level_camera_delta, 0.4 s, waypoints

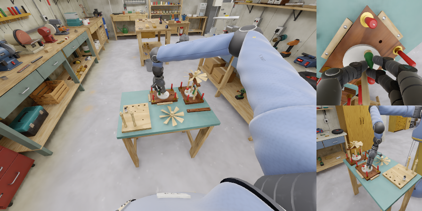R 14 608 780, 7 95 31, -73 -16 67, 1, tips 0 -14 176, 15 16 178, -15 3 176. Base. Camera 697, 0 71 70, 100 0 0

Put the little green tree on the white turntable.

R500500500499500500509t500495500i500505500m500506501 B500500500
